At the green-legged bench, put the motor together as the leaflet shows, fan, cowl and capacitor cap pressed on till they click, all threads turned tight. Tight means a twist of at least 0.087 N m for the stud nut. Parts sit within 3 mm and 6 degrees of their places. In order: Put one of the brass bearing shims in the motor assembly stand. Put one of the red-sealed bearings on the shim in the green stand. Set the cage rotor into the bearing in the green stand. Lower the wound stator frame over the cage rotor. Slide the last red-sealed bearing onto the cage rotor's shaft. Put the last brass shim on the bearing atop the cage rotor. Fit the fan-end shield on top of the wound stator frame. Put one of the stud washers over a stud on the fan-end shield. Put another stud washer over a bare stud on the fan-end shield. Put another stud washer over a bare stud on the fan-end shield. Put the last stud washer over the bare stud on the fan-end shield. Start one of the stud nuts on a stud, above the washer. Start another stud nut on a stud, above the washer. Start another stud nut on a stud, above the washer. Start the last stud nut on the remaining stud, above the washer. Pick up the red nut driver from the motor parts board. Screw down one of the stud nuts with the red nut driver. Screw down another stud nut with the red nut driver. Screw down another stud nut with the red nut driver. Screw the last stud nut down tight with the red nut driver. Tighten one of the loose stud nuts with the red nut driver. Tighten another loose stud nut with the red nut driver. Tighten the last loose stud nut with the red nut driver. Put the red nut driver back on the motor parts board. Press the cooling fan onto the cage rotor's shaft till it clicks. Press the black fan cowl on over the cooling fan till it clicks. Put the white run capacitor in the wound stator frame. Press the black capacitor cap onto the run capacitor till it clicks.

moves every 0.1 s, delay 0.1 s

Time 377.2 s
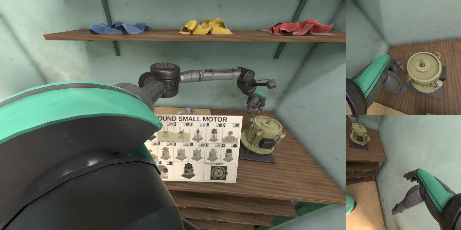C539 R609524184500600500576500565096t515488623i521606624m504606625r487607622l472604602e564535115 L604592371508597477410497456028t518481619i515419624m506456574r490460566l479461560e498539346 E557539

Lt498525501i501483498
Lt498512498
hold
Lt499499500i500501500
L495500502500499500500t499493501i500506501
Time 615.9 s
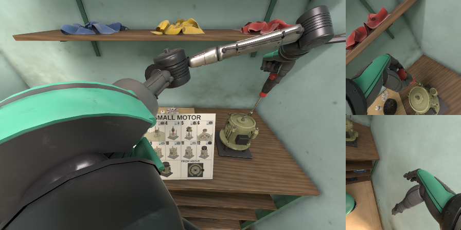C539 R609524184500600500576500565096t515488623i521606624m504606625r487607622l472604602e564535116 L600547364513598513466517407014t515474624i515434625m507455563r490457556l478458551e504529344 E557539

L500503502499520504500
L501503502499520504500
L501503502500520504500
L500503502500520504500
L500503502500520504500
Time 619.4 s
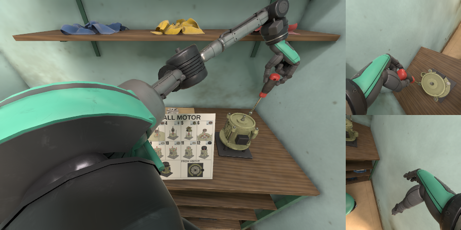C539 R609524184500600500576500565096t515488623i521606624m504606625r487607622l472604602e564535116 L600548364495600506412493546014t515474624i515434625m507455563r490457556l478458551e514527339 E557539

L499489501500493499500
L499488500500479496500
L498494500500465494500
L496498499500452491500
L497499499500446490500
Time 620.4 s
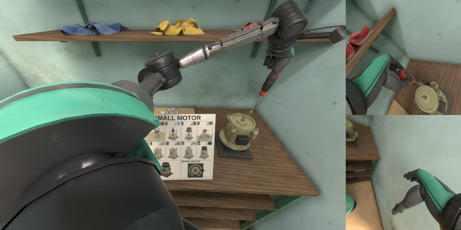C539 R609524184500600500576500565096t515488623i521606624m504606625r487607622l472604602e564535115 L599545364511599509437514424014t513474624i515434625m507455563r490457556l478458551e497532346 E557539

L500499499500441490500
L500498498500441490500e549493475
L501499498499445491500e548485470
L500499498500463495500
L499499499500484499500
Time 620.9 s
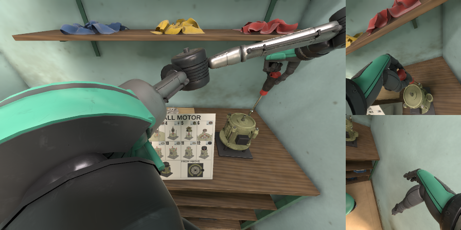C539 R609524184500600500576500565096t515488623i521606624m504606625r487607622l472604602e564535115 L599545364514597520523516404014t513474624i515434625m507455563r490457556l478458551e517528337 E557539

hold
Lt507462484
hold
hold
hold
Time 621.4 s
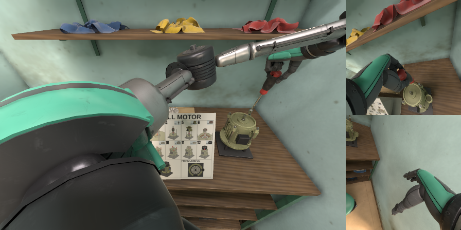C539 R609523184500600500576500565096t515488623i521606624m504606625r487607622l472604602e565535115 L599544363513597522536516408014t514474624i515434625m507455563r490457556l478458551e521526334 E557539

L500500499
hold
hold
hold
L499502500500504500500
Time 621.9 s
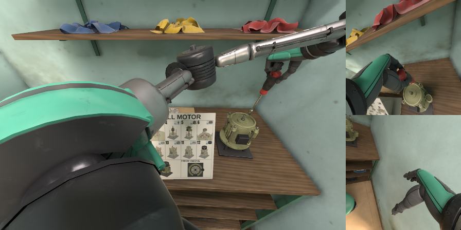C539 R609523184500600500576500565096t515488623i521606624m504606625r487607622l472604602e565535116 L599544363512597522536516408014t514474624i515434625m507455563r490457556l478458551e520526334 E557539

L500506499500512501500
L500507499501518502500
L499505501501520502500
L499503501500520503500
L499503501500520503500
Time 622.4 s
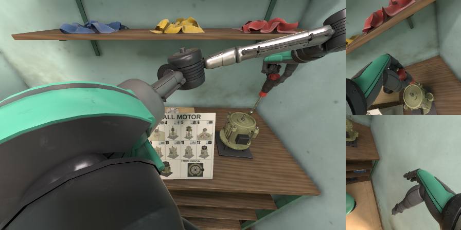C539 R609523184500600500576500565096t515488623i521606624m504606625r487607622l472604602e565535116 L599547363515597519512518402014t514474624i515434625m507455563r490457556l478458551e514528338 E557539

L500502501500520504500
L500503502500520504500
L500503502499517503500
L500502501499512502500
L501502501500509502500
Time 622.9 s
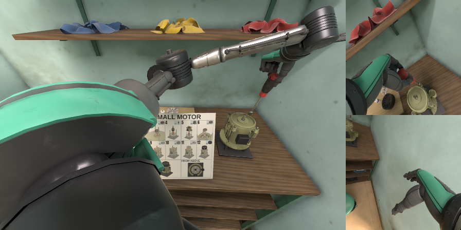C539 R609523184500600500576500565096t515488623i521606624m504606625r487607622l472604602e565535116 L599547364515598514480517404014t521474624i515434625m507455563r490457556l478458551e506530343 E557539

L501503501500507501500t497463483
L501503500500507501500
L500502500499507501500
L500502501499507502500
L500503502499506502500t497463483
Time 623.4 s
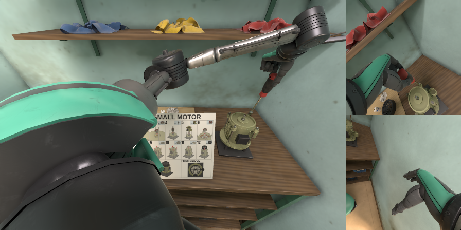C539 R609523184500600500576500565096t515488623i521606624m504606625r487607622l472604602e565535116 L599547364515598513468517407014t520473624i515434625m507455563r490457556l478458551e503530344 E557539

L500503501500506501500
L500503501500507501500
L500502501500507501500
L501502501499507502500t497463483
L501503501499509502500
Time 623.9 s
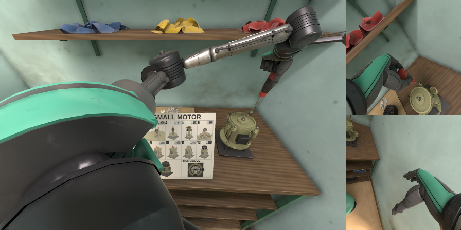C539 R609523184500600500576500565096t515488623i521606624m504606625r487607622l472604602e565535116 L599547364514598512457517411014t519473624i515434625m507455563r490457556l478458551e501531345 E557539

L501503501499514503500
L500503501500516503500
L500503501500513503500t496463484
L500500501500500500500
hold
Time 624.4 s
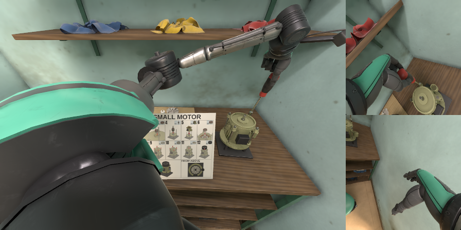C539 R609523184500600500576500565096t515488623i521606624m504606625r487607622l472604602e565535116 L599547364512599510440515421014t521473624i515434625m507455563r490457556l478458551e498531346 E557539

hold
hold
Lt494463483i507538481
hold
L500500500500497500500
L500500499500492499500t493463483
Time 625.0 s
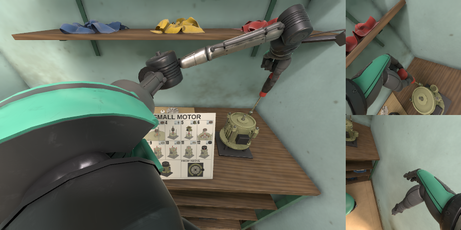C539 R609523184500600500576500565096t515488623i521606624m504606625r487607622l472604602e565535116 L599547364513599510444516419014t519473624i515434625m507455563r490457556l478458551e498531346 E557539

L501500499500489498500
L500500499500488497500
L500499499500491498500
L500498500
L500496500
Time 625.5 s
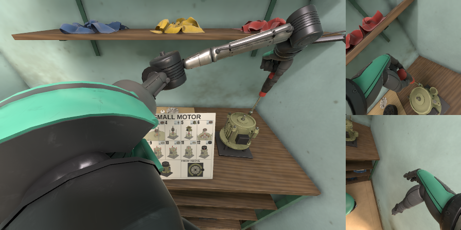C539 R609523184500600500576500565096t515488623i521606624m504606625r487607622l472604602e565535116 L599547364514598512460517410014t514473624i515433625m507455563r490457556l478458551e501531345 E557539

L499494499
L499491498
L500489497
L500486496
L499484495t500463484
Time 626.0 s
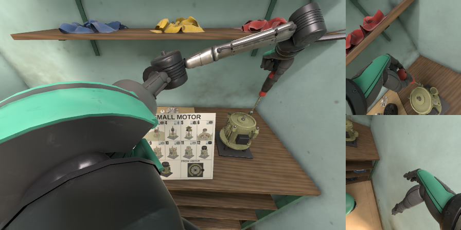C539 R609523184500600500576500565096t515488623i521606624m504606625r487607622l472604602e564535115 L599546364513598512461516410014t513473624i515433625m507455563r490457556l478458551e502531344 E557539

L498484495t507463484i507537482
hold
hold
hold
hold
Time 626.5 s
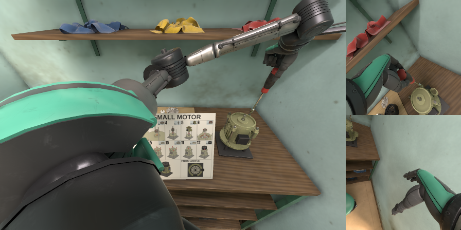C539 R609523184500600500576500565096t515488623i521606624m504606625r487607622l472604602e565535116 L599542363514598513460517410014t514474624i515434625m507455563r490457556l478458551e503529344 E557539

hold
hold
L500500502
L500500501t504463484i507537482
hold
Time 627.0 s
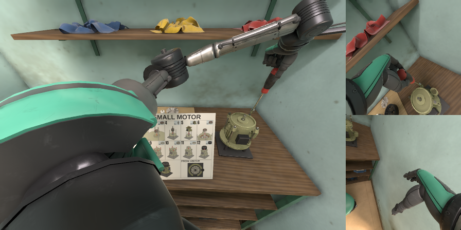C539 R609523184500600500576500565096t515488623i521606624m504606625r487607622l472604602e565535115 L599543363514598512460517410014t514474624i515434625m507455563r490457556l478458551e502530344 E557539

L500500500
hold
hold
Le498496501
Le496486500
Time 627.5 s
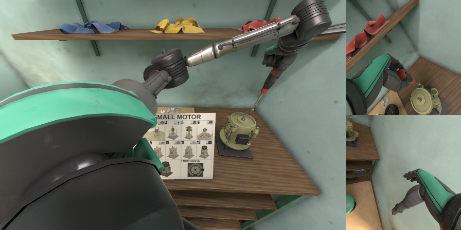C539 R609523184500600500576500565096t515488623i521606624m504606625r487607622l472604602e565535116 L599543364514598512460517410014t512473624i516434625m507455563r490457556l478458551e502530344 E557539

Le494477500
L499501500e493474499
Le492472498
Le493474497
Le495473495
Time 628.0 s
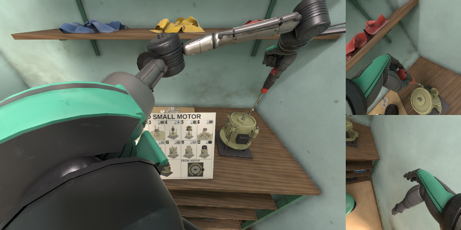C539 R609523184500600500576500565096t515488623i521606624m504606625r487607622l472604602e565535116 L599543364514598513460517410014t512473624i516434625m507455563r490457556l478458551e499519344 E557539

L499500499e496474494
L499500499499500500500t507463484e496475493
Le497474491
Le498473489
L500499500500500501500e499473487
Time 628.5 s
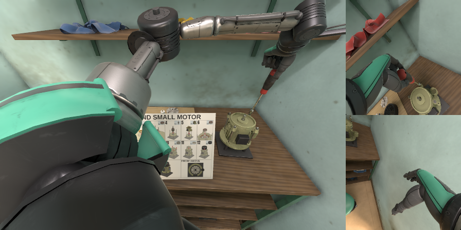C539 R609523184500600500576500565096t515488623i521606624m504606625r487607622l472604602e565535116 L599543364514598512460517410014t512473624i516434625m507455563r490457556l478458551e497507341 E557539

L499499501e500477488
Le500486492
hold
hold
hold
